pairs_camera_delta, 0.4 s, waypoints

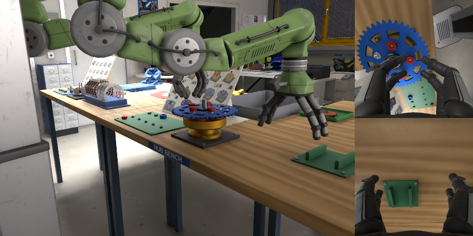R 299 26 761, 3 97 24, -60 -17 78, 126, tips 19 -81 143, 18 80 143, -18 81 143, -18 -81 143. L 44 -83 976, 3 97 24, -92 12 -37, 30, tips 18 23 147, 18 -23 146, -18 -23 146, -18 23 147. Base. Camera 1183, -3 -97 -25

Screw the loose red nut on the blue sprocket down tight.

R: position x=+0 y=+0 z=+0 thumb thumb_x=+0 thumb_y=-1 thumb_z=+0 index index_x=+0 index_y=+1 index_z=+0 middle middle_x=+0 middle_y=+0 middle_z=+0 ring ring_x=+0 ring_y=+0 ring_z=+0 | L: position x=-2 y=+14 z=+2 rotation rx=-1.4 ry=-49.4 rz=-12.6 grip=-1 thumb thumb_x=+0 thumb_y=+0 thumb_z=+0 index index_x=+0 index_y=+1 index_z=+0 middle middle_x=+0 middle_y=+1 middle_z=+0 ring ring_x=+0 ring_y=-1 ring_z=+0
